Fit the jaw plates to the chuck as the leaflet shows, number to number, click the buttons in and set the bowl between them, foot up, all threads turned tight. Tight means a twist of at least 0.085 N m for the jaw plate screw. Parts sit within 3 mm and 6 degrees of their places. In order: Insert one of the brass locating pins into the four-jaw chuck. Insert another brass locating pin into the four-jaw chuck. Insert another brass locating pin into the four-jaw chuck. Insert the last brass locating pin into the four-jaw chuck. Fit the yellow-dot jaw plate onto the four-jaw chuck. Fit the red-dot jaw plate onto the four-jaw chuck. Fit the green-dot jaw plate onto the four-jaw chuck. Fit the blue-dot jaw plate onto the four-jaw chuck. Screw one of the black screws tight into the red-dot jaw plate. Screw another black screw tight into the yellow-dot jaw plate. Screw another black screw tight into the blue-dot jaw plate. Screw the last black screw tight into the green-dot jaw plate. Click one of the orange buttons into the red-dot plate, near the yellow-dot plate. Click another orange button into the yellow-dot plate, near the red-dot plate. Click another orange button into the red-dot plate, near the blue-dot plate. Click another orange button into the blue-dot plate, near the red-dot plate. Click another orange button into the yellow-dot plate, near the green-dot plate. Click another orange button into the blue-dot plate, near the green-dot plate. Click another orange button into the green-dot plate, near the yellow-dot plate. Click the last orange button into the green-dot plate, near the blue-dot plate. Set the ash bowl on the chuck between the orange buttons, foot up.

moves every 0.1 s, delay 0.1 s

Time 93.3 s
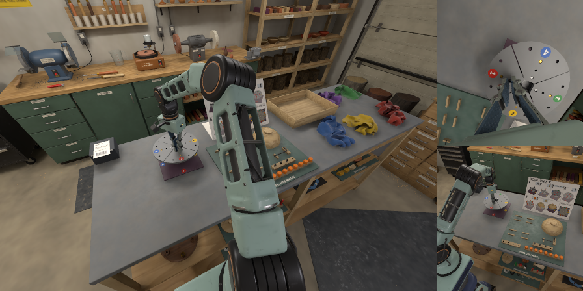C543 R450647402500600500416500554008e502539340

R499500500500559500500
R499500500500558500500
R499500500500558500500
R499500501500558501500
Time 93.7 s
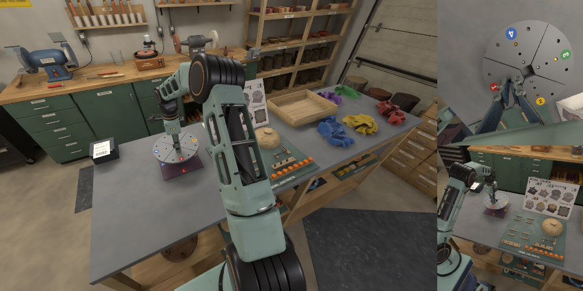C543 R450647401500600500487500599008e495537337

R499500501500558501500
R499500501500558500500
R499501501500557500500
R499501501500558500500
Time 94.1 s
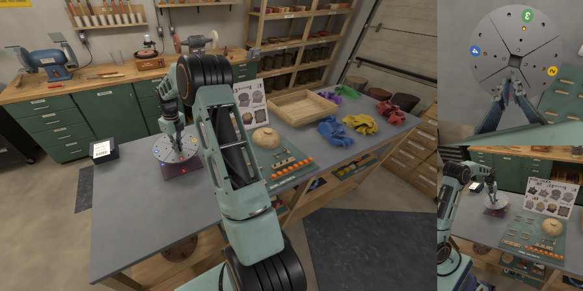C543 R450647401500600499567500574008e489536334

R499501502500559500500
R499501502500558500500
R499501502500558500500
R499501502500558500500
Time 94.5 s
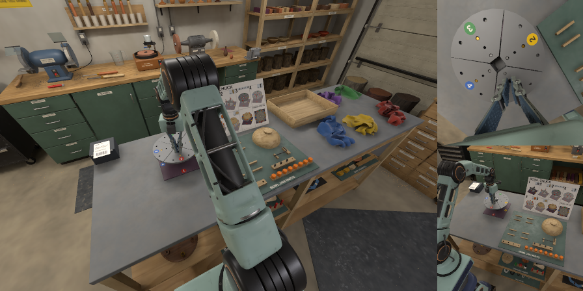C543 R450647402500600499600500496008e483535331

R500501502500558499500
R500501502500559499500
R500501502500558499500
R500502501501558500500
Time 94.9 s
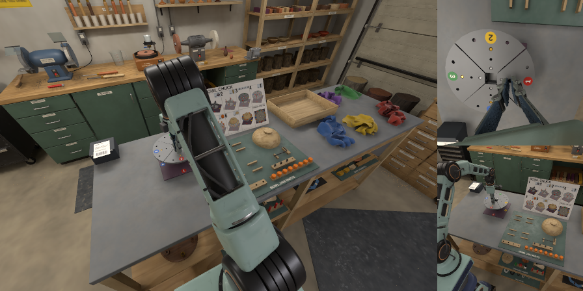C543 R450647402500600499561499421008e477536328

R500502501501558499500
R500502501500558499500
R500502501499556500500
R500502501500547500500
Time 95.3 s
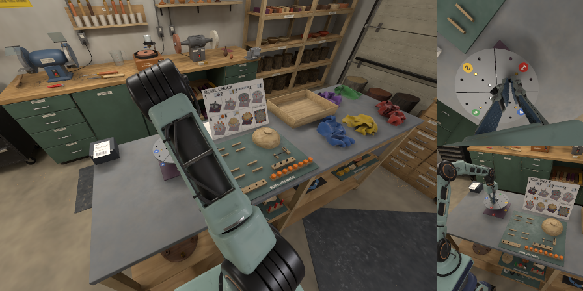C543 R450647402500600500479500402008e471538325

R500502500500533499500
R500502500500518499500
hold
hold
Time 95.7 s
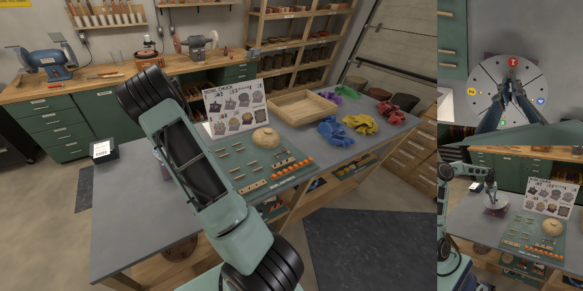C543 R450647402500600500433500425008e467539324

R500502500500500500510
hold
hold
hold
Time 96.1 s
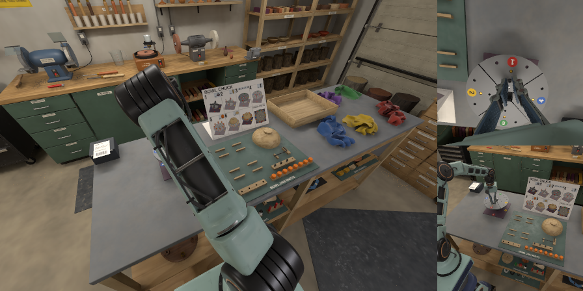C543 R450647402500600500433500426018e467539323

R501500500500498500500
R500499500500488500500
R500499500500475500500
R500499500500459500500
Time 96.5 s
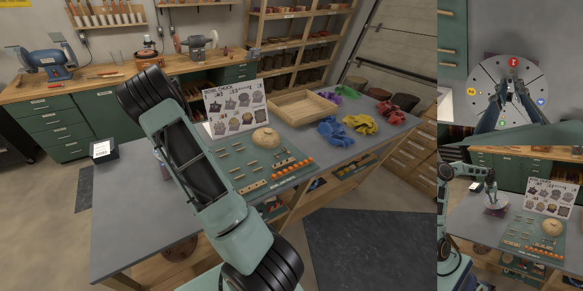C543 R450647402500600500438500421018e468539324

R500499500500448500500
R500499500500443500500
R500500500500443500500
R500500500500442500500
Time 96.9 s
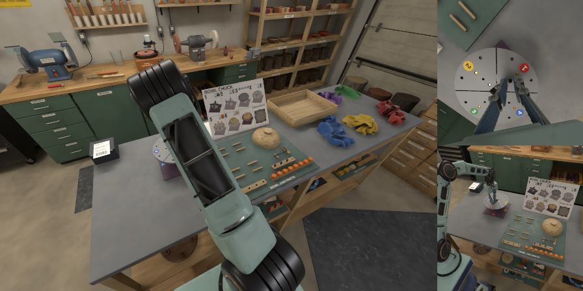C543 R450647402500600500506500400018e472537326

R500500500500442501500
R500499500500442501500
R501500500501442500500
R500500500501442500500
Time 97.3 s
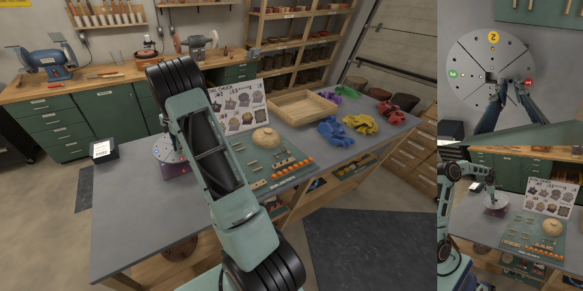C543 R450647402500600500580500440018e479536329

R500500500500442500500
R500500500500442500500
R500500500500441500500
R500500500500442500500
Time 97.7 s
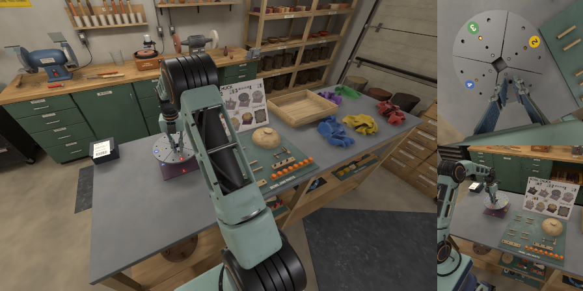C543 R450647402500600500597500523018e485535332

R501500500500442499500
R501500500500442499500
R500500500500442500500e517503509
R500500500500441500500
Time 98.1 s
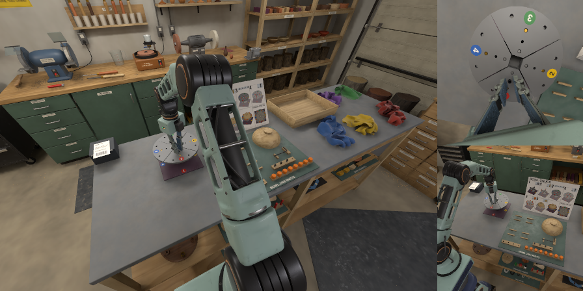C543 R450647402500600500546500589018e491536335

R500500500500442500500
R500500500500443500500
R500500500500442500500
R501500500500441500500
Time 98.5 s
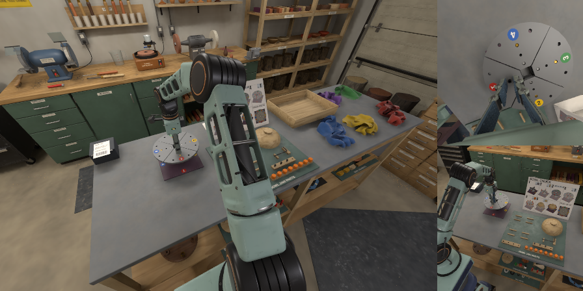C543 R450647402500600500472500596018e497537338

R500500500500444499500
R500500500500455499500
R500500500500467500500
R500501500500482500500
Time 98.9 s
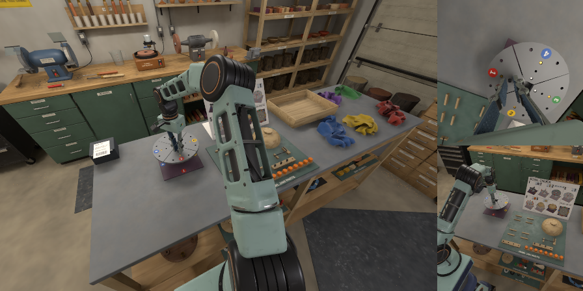C543 R450647402501600500407500537018e502540341

R500501500500494500482
hold
hold
hold
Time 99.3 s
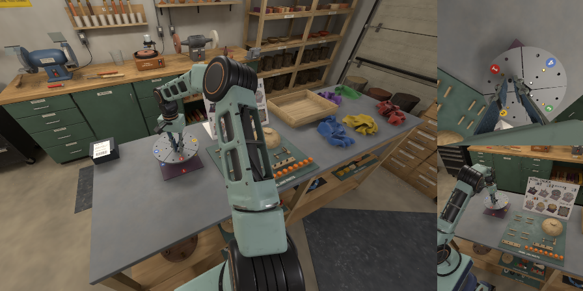C543 R450647402500600500402500521018e504540342

hold
hold
hold
hold
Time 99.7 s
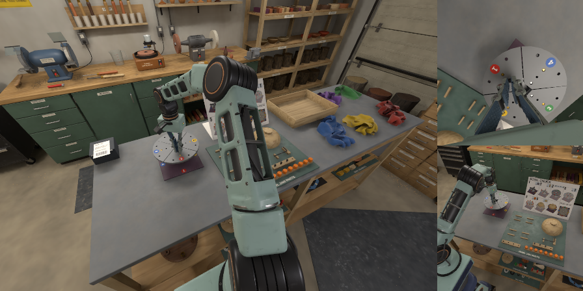C543 R450647402500600500402500521008e503540342

R500500500500502500500
R500500500500512500500
R500500500500525500500
R500500499500540500500
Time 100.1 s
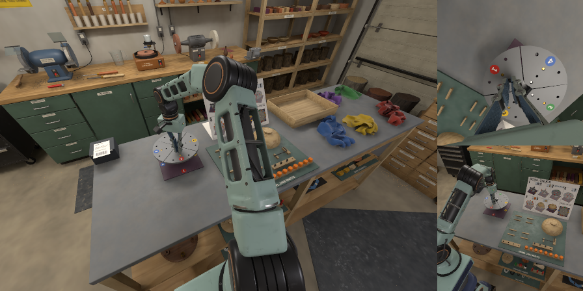C543 R450647402500600500404500528008e503540342

R500500500500552501500
R500500500500557501500
R499500500500558500500
R499500500500558500500
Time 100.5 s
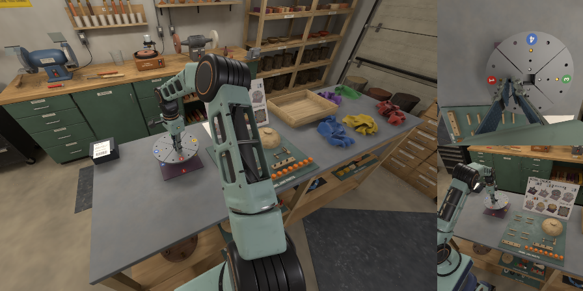C543 R450647402500600500446500584008e498538339

R499500500500558500500
R499501501500559500500
R498501501500559500500
R498501501500558500500
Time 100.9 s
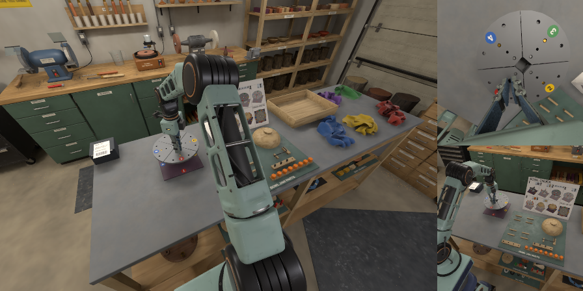C543 R450647402500600500529500596008e492536336

R498501502500558500500
R499501502500558500500
R499501502500558500500
R499501502501558500500
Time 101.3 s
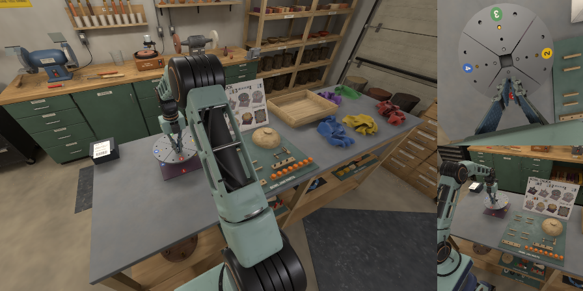C543 R450647402500600499592500539008e486536333

R499501502501558500500
R499501502500559500500
R500501502500558500500
R500502502500558500500
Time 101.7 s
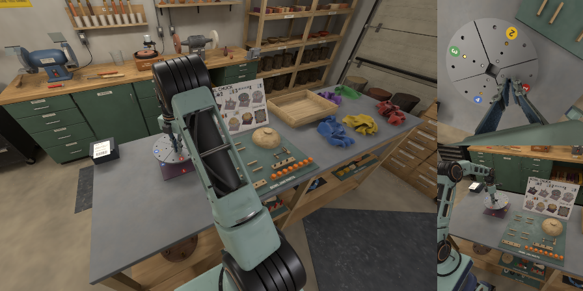C543 R450647402500600499589500454008e480536330

R500502502500558499500
R500502502500557499500
R501502501500558499500
R501502501500559499500
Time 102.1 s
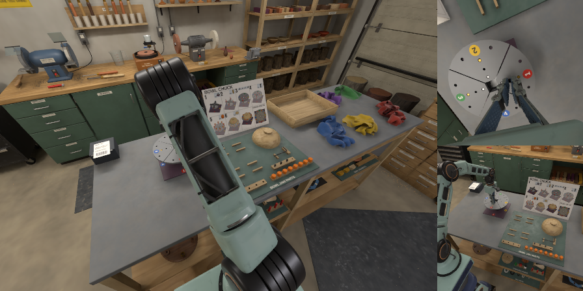C543 R450647402500600499533500406008e473537327

R501502501500557499500
R501502501500546499500
R500502500500533499500
R500502500500518500500
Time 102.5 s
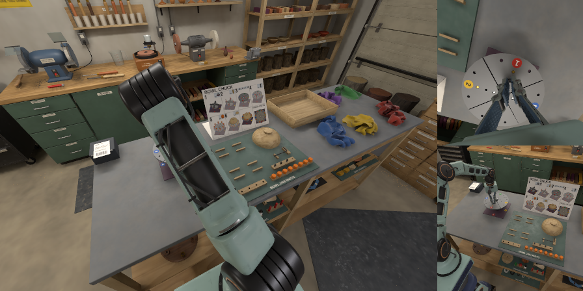C543 R450647402500600500446500416008e468539324

hold
hold
R500502500500500500510
hold
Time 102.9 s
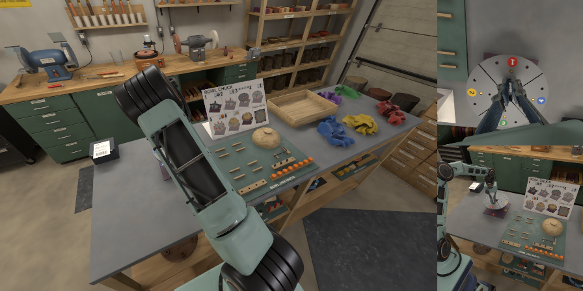C543 R450647402500600500433500426008e467540324

hold
hold
R501500500500497500500
R501500500500487500500
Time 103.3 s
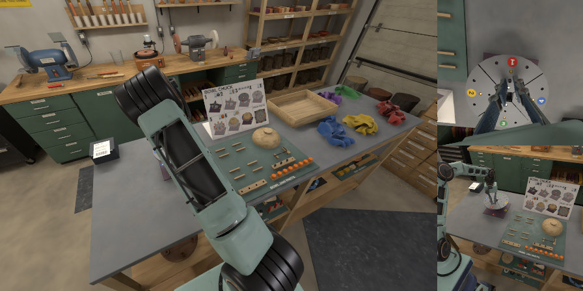C543 R450648402500600500433500426018e467540323

R500499500500475500500
R500499500500460500500
R500499500500448500500
R500499500500444500500
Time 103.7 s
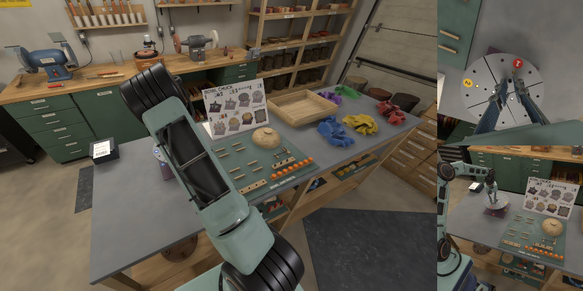C543 R450647402500600500464500407018e469539325

R500499500501443500500
R500500500501442500500
R500500500500441500500
R500500500500441500500
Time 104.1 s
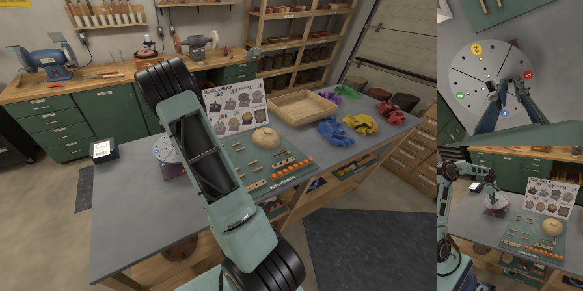C543 R450647402500600501546500411018e475536327

R500500500500443500500
R500500499500442500500
R500500500500442500500e518499509
R501500500500442500500
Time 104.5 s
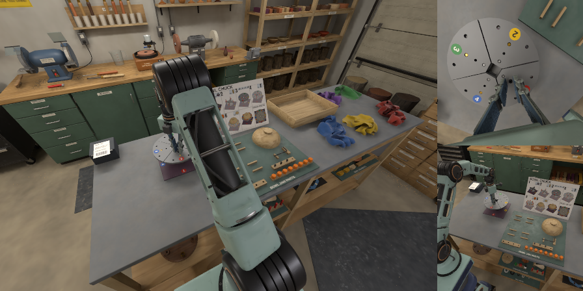C543 R450647402500600500598500480018e481535330

R501499501500442500500
R500500500500443500500
R499500500500443500500
R500500500500442500500
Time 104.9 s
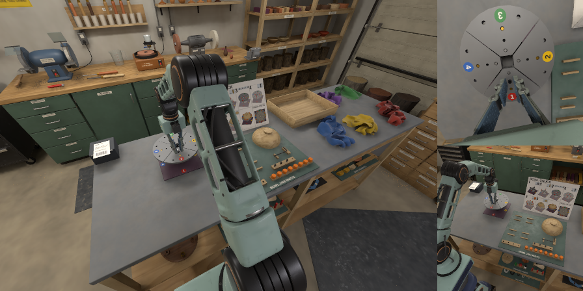C543 R450647402500600500585500553018e489535334

R501500500500441500500
R501500499500442500500
R500500499500442499500
R500500500500442499500
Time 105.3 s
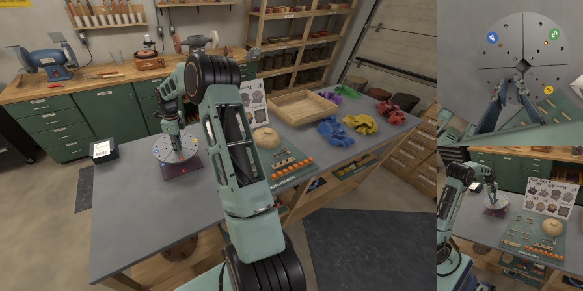C543 R450647402500600500503500600018e495536337

R499500501500442500500
R500500500500441500500
R501500500500444500500
R500500500500454500500
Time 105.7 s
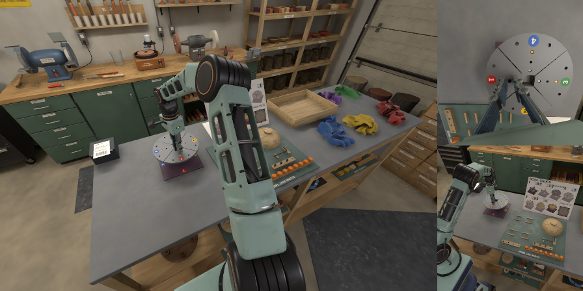C543 R450647401500600500425500567018e500539340

R500501500500467500500
R500501500500482500500
R500501500500494500482
hold
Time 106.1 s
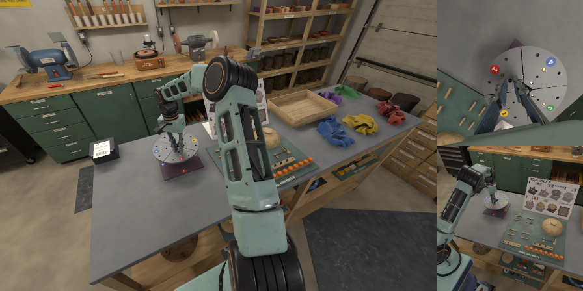C543 R450648401500600500403500523018e504540342

R500500500
hold
hold
hold
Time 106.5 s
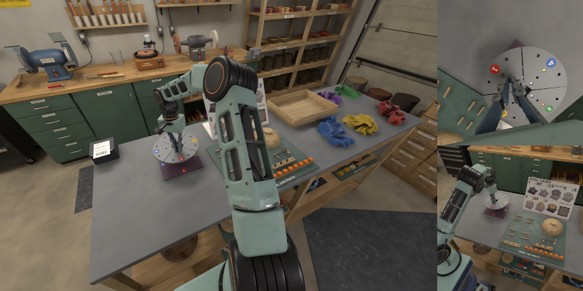C543 R450648402500600500402500521008e504540342

R500500500500502500500
R500500500500512500500
R500500500500525500500
R500500500500541500500
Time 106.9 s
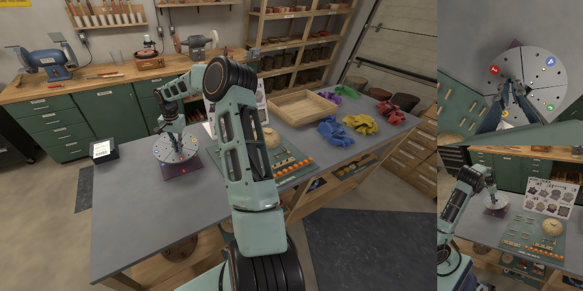C543 R450648402500600500404500528008e503540342

R500500500500552500500
R500500500500557500500
R499500500500558500500
R499500500500559500500
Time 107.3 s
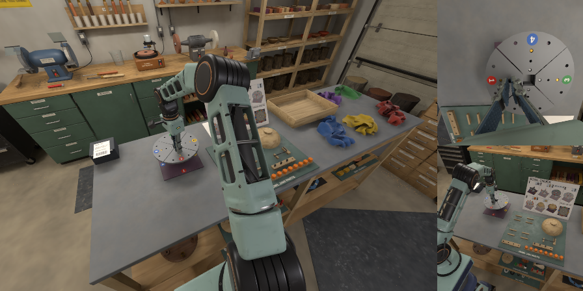C543 R450648402500600500445500584008e498538339

R499500500500558500500
R499500501500558500500
R499500501500558500500
R499500501501558500500
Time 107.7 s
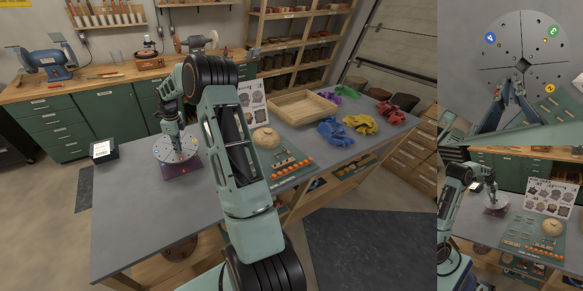C543 R450648401500600499530500596008e492536336

R499500501501557500500
R499501502500558500500
R499501502500558500500
R499501502500559500500
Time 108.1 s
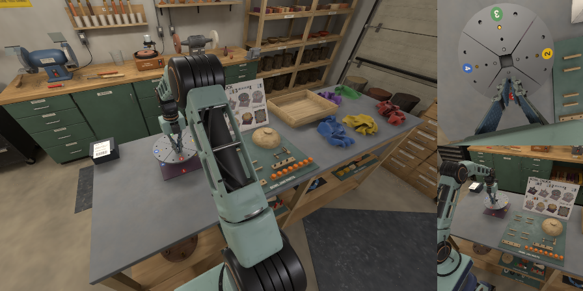C543 R450648402500600499592500539008e486536333

R499501502501559500500
R500501502501558500500
R500501502500558500500
R500501502500558500500
